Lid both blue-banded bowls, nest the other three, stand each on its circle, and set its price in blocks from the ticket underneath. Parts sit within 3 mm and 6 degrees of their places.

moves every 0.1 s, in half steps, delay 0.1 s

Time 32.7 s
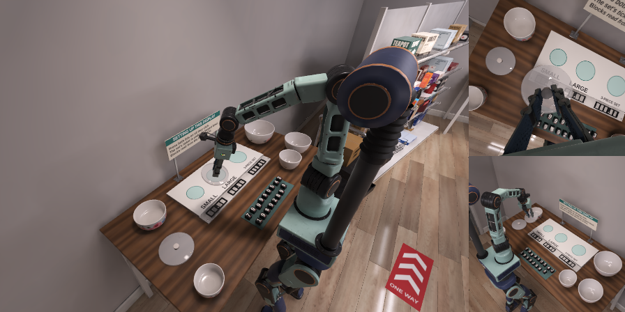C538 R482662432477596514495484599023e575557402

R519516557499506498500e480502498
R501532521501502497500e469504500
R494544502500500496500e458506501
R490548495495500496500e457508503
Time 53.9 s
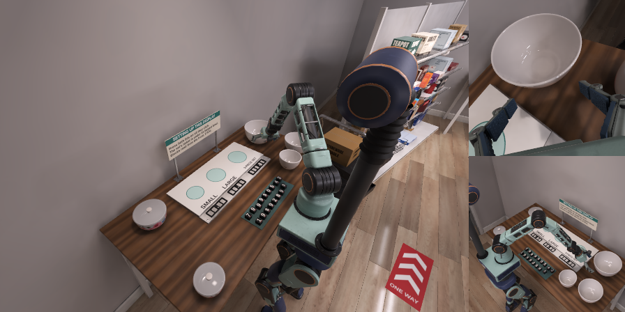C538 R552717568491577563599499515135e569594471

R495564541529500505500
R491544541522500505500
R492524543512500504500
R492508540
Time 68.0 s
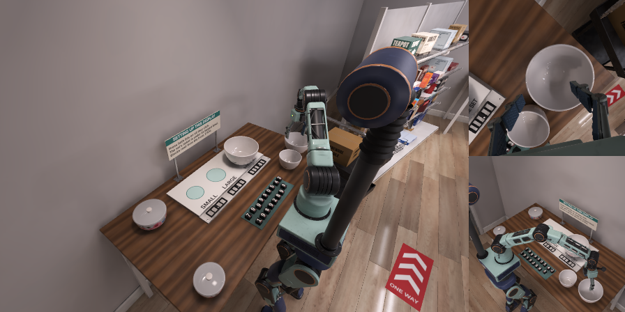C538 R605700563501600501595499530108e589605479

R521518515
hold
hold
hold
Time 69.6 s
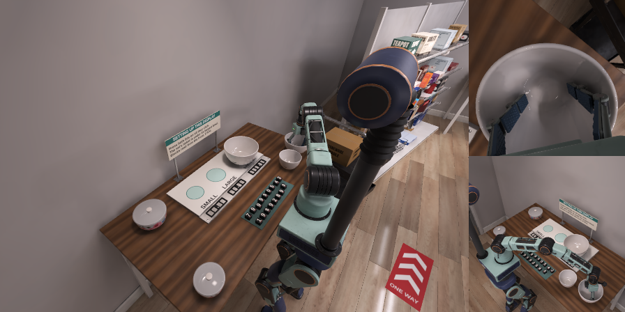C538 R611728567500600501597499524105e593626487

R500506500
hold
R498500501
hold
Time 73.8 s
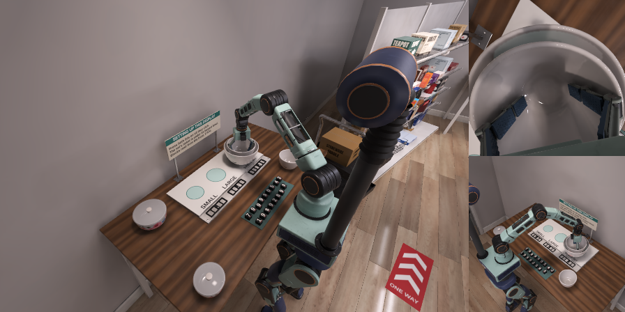C538 R512717533500600501597499524121e542600465

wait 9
R500498500
R499510498
R499522498
R499524498
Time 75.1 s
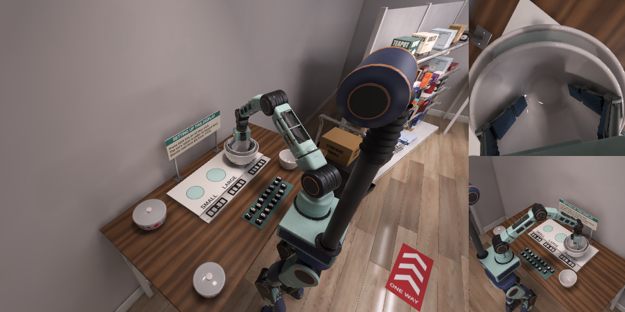C538 R512718533500600501597499524121e542600465

R500516500
R502508499
R502500499500500500490
R502502499500500500490
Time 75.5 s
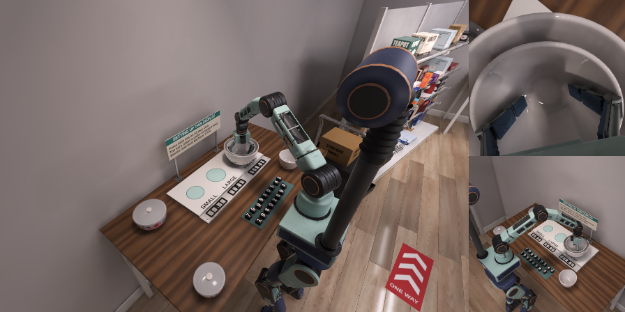C538 R512722533500600501597499524121e541603467

R502504499500500500483
hold
R500502500
R499488498
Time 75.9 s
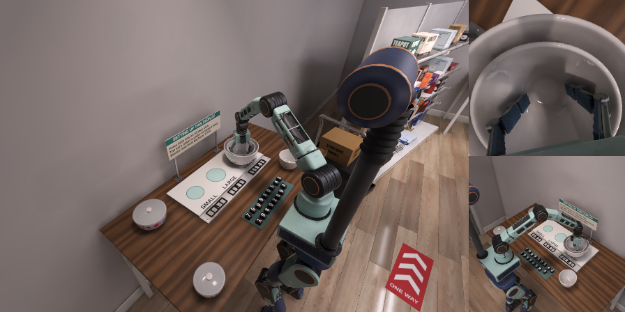C538 R512722533500600501597500524105e541603467

R499468498
R502448499
R502438499
R500430500
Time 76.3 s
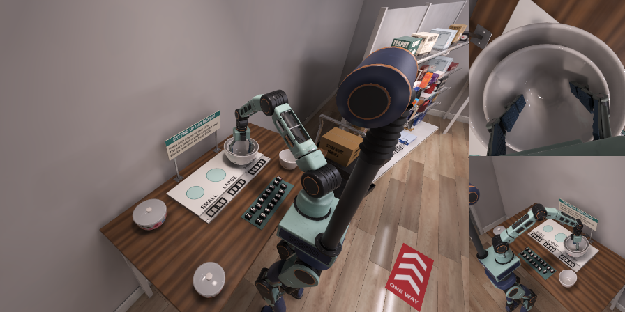C538 R512715533500600501597500524108e542599465

R498424501
R500434500
R500456500
R500476500
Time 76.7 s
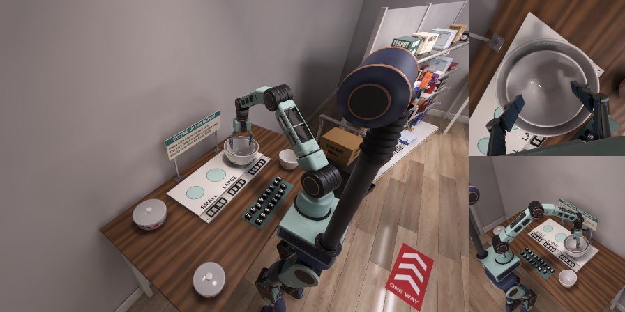C538 R513700533500600501597500524108e545592460

hold
R500500500
hold
hold
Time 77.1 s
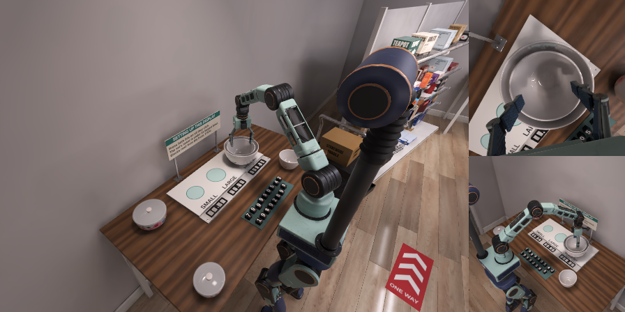C538 R513697533500600501597499524108e545591460

hold
R524484497500500500497
R551468494500500500492
R575466491
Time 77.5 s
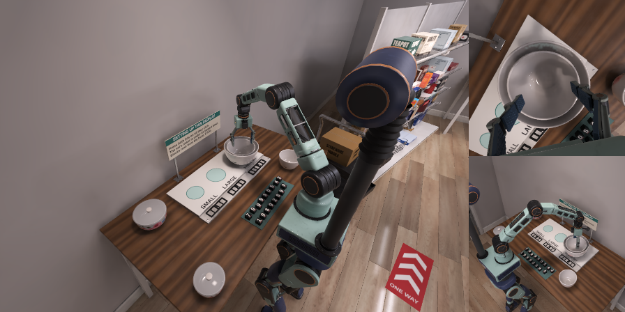C538 R516695533501600501597499524105e546590459

R591476487500500500494
R603486487
R605492486499500498494
R603498487
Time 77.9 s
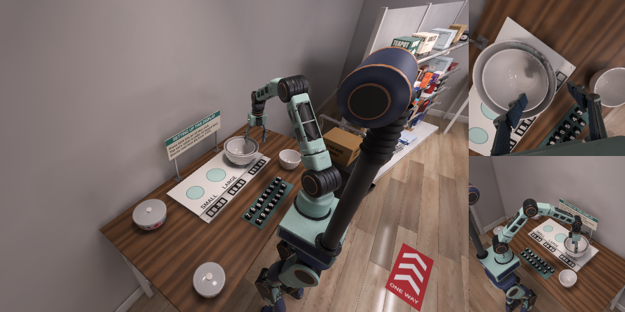C538 R536690530500600501597500524093e556581455

R603504487500500500495
R603516487
R599526488497500499495
R599534488
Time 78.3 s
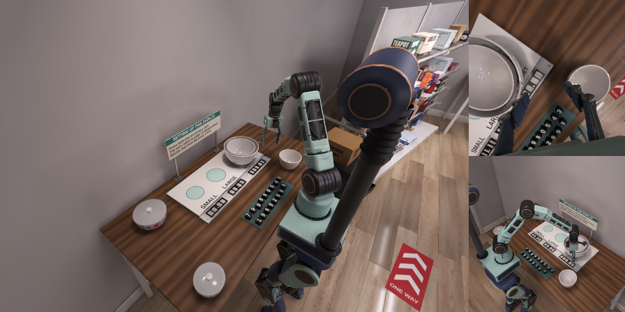C538 R559693527500600501597500524082e566576453

R596534487500500500495
R597534486
R594534488
R572538490
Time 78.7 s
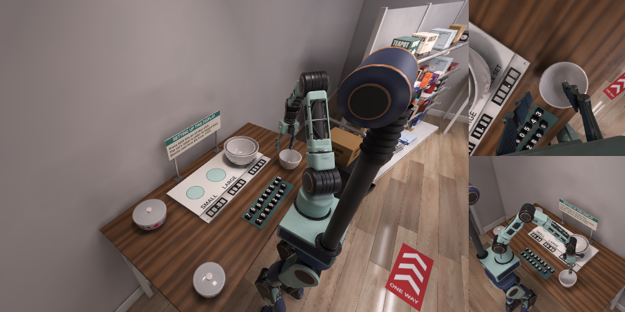C538 R581700524500600501597500524074e574576455

R547536492
R519522497
R504506500501500497497
R500500500
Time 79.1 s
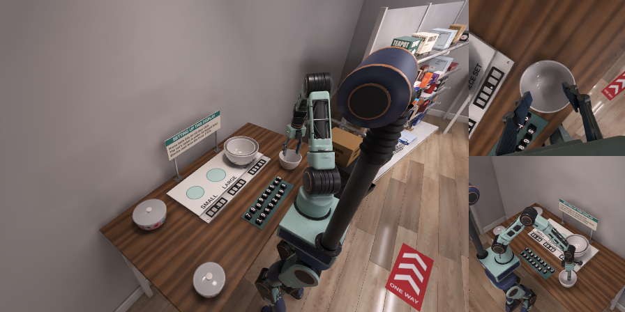C538 R590706523500600501597500524074e579579458

hold
hold
hold
R500524500
R500548500
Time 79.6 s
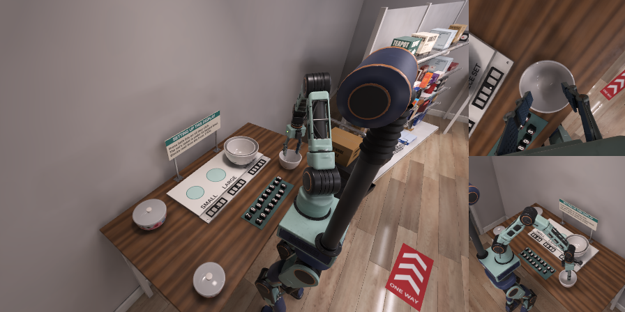C538 R590706523501600501597499524071e579579458

R501566502
R501570502
R500562500
R500548500
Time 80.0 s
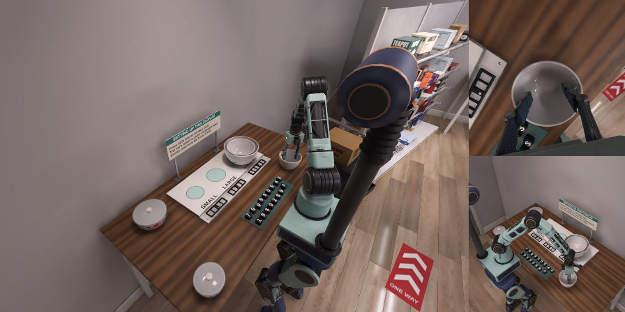C538 R590719524501600500597499524071e579585465

R502540499
R500532500
R499522498
R499514498498500501528
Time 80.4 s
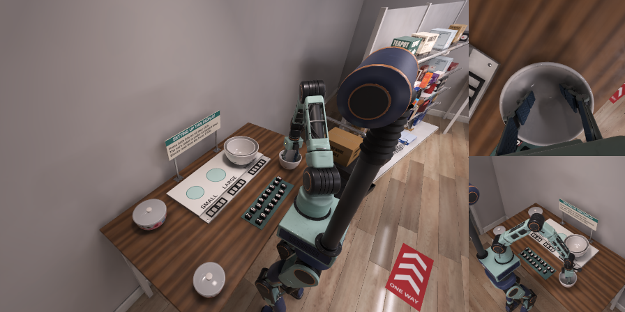C538 R590727524501600501597499524069e579590469

R500508500
R500508500
hold
hold
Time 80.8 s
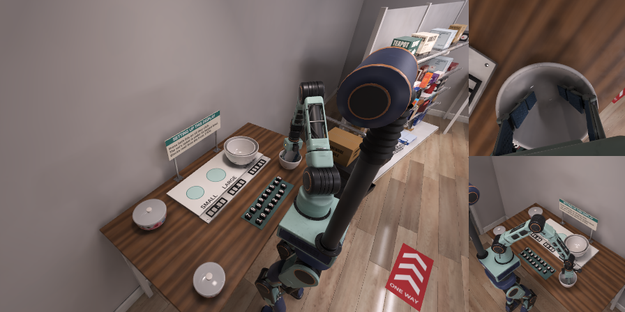C538 R590729524501600500597499524080e580591470

hold
hold
hold
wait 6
R494474502
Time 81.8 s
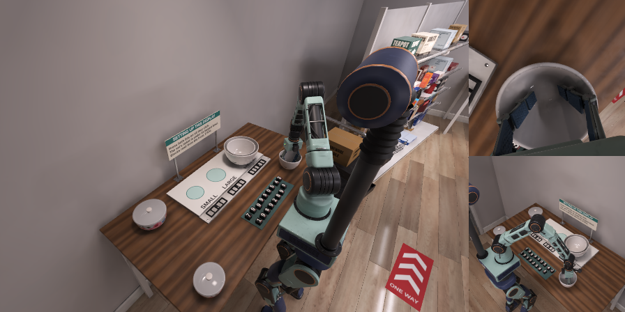C538 R590729524501600500597499524080e580591470

R485444502
R464422506
R443420507
R429422512
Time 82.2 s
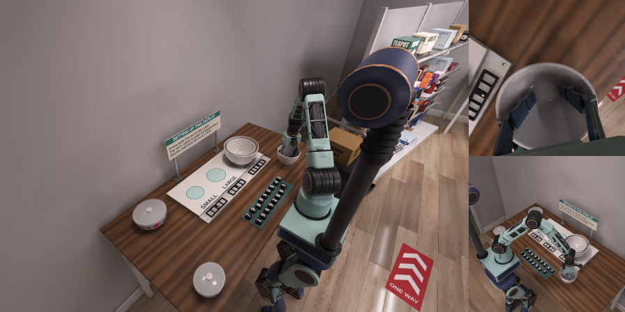C538 R584718524500600500597500524080e577586465

R426426511
R424428510
R423430509
R422428511
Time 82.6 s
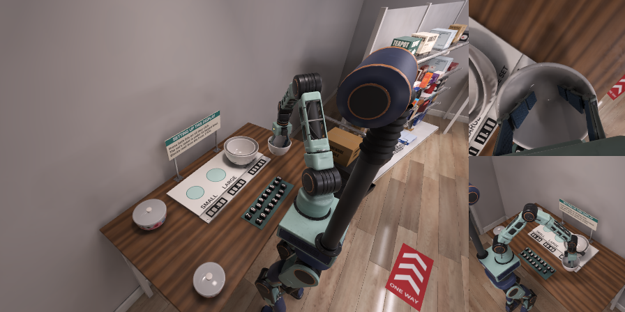C538 R568702526501600500597499524080e570579457

R421434510
R415446511
R406460512
R401482512
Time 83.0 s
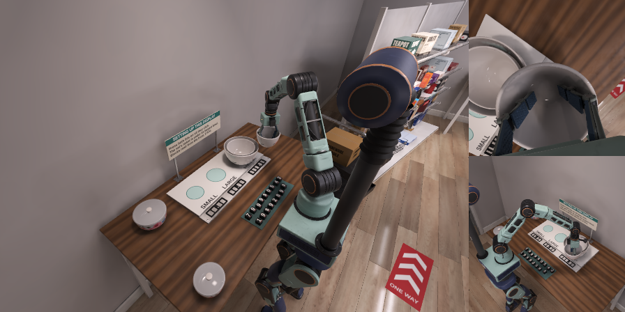C538 R549688529501600500597499524080e563577453

R400500514
R395510514
R401518512
R408532511
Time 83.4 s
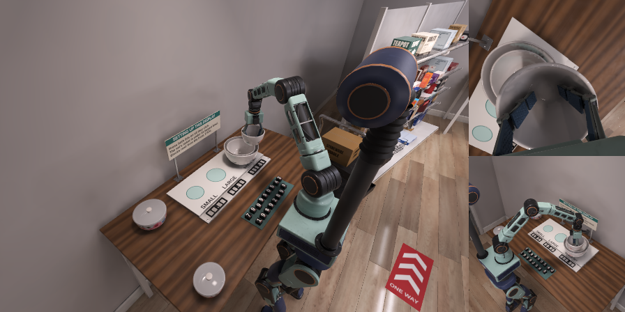C538 R527689531501600500597499524080e554582455

R421550510
R452574507
R481592503
R498584501
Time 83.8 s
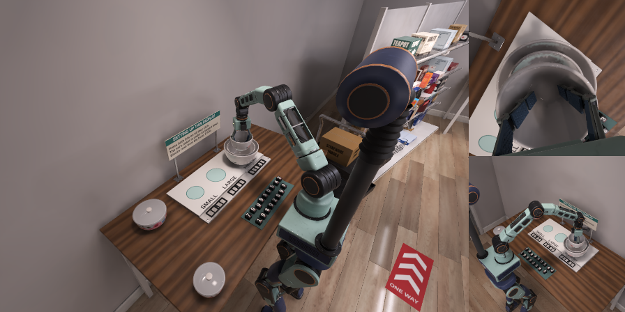C538 R512703533501600500597499524080e544593461

R502560499
R502530499
hold
hold
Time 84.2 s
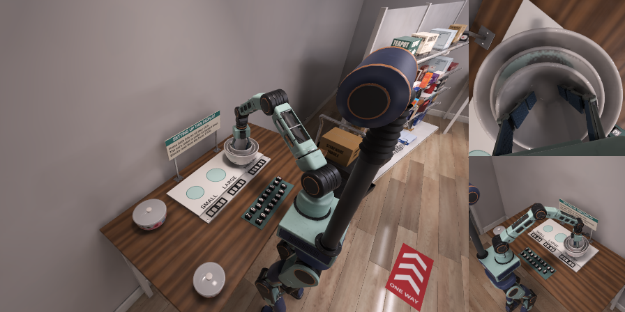C538 R512714533500600500597500524080e542599464

hold
hold
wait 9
R503512501
R503526501
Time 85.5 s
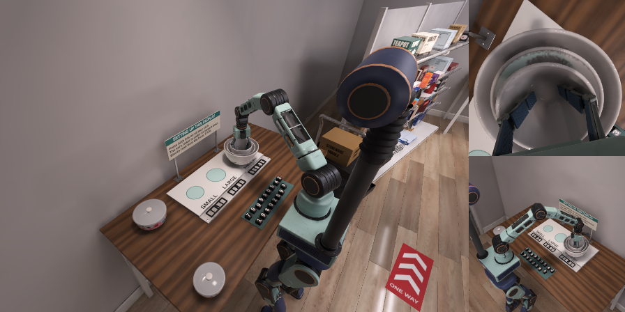C538 R512714533500600500597500524080e542599464

R500528500
R500520500
R500508500
R500500500503500501490
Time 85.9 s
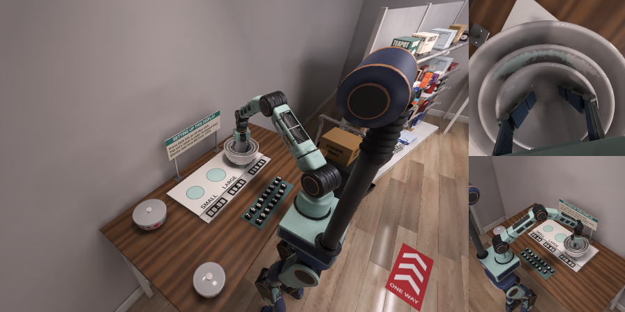C538 R512720533500600500597500524080e541602466

R500502500500500500490
R500504500500500500490
R502506499500500500490
R502500499500500500494
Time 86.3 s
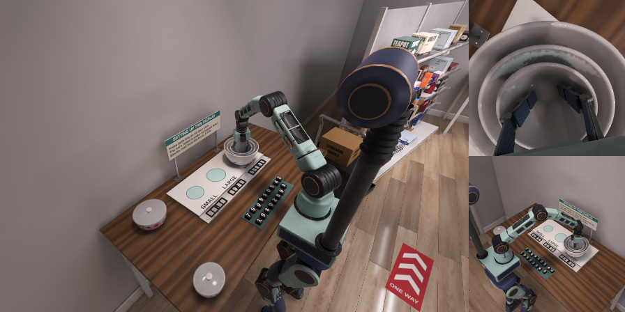C538 R512720533500600501597499524072e541602466

R500480500
R500454500
R500426500
R501416497
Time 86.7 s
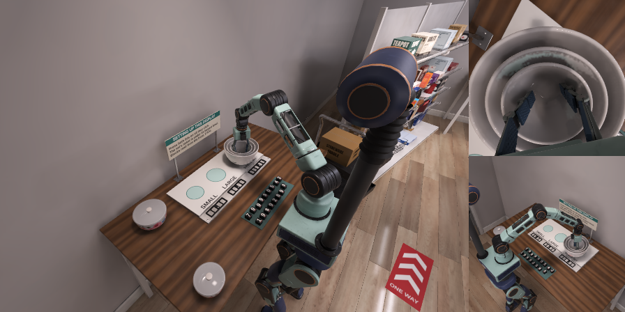C538 R512715534500600501597500524071e542599464

R500418500
R500436500
R500464500
R500490500
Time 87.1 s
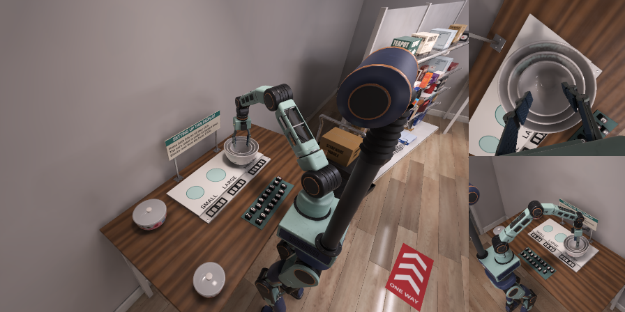C538 R513698533500600501597500524072e545592460

hold
hold
R513488480500490500516
R527474460500480500539
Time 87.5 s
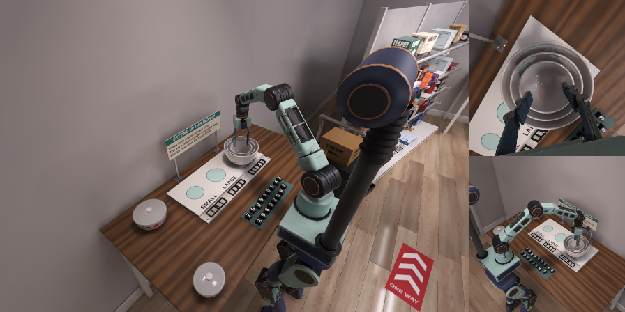C538 R513696533500600501597499524072e545591460

R539472445500472500500
R545480436500468500540
R547488432500466500537
R546500433497466499527
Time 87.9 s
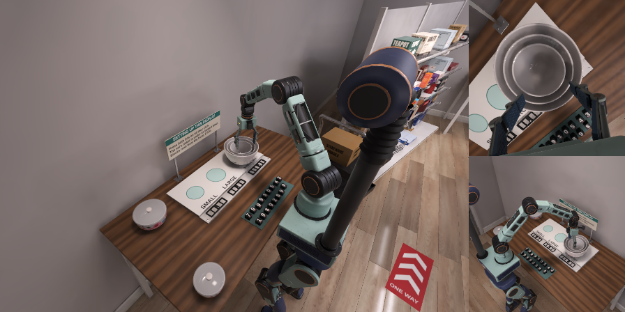C538 R520692522500600502590499543111e551580451

R531542455497478499500
R513578483499490498500
R497576502
R488546515
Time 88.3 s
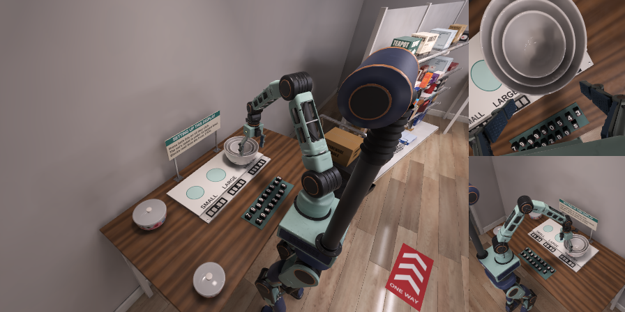C538 R527700512500600501582499558138e555576448

R483520522
R480506532
R475506535
R475504532
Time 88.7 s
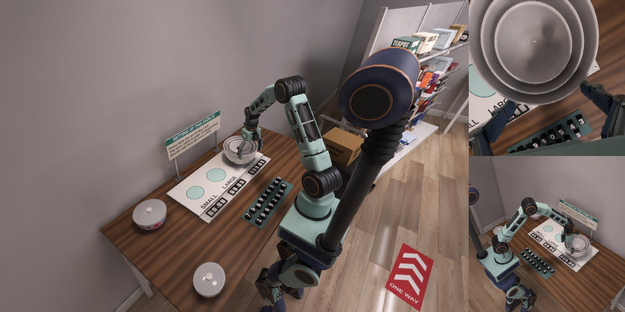C538 R525705516500600501581499558138e552581453

R483504522
hold
hold
R492502510
